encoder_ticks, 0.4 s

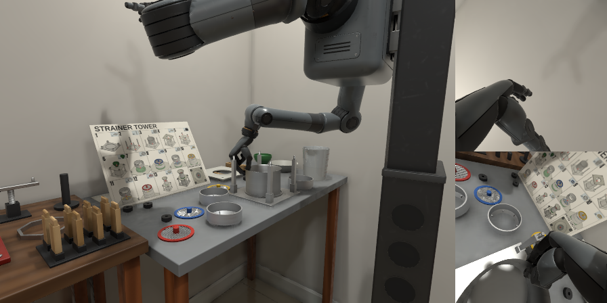R joints 7 22 -49 110 11 -80 29, 407 -42 84, -29 -13 -95, 85 41 -32, 0, tips 16 36 122, 24 51 123, 6 49 124, -14 43 57. L joints 39 58 -28 123 -5 -59 -20, 652 231 632, 81 59 4, -59 81 -8, 96, tips 17 13 122, 29 -106 123, 6 -107 125, -18 -107 121. Torso joints 792. Base. Camera -131 775 312, 60 -79 -15, -80 -60 0
2124,2301,1488,3296,2173,1139,2383,0,16,36,122,24,51,123,6,49,124,-14,43,57,2496,2703,1724,3442,1993,1379,1816,96,17,13,122,29,-106,123,6,-107,125,-18,-107,121,792,0,0,2048

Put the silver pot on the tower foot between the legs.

2126,2298,1487,3289,2177,1137,2383,0,21,73,102,23,40,119,6,30,110,-14,43,57,2495,2703,1724,3441,1992,1380,1816,96,17,13,122,29,-106,123,6,-107,125,-18,-107,121,792,0,0,2048
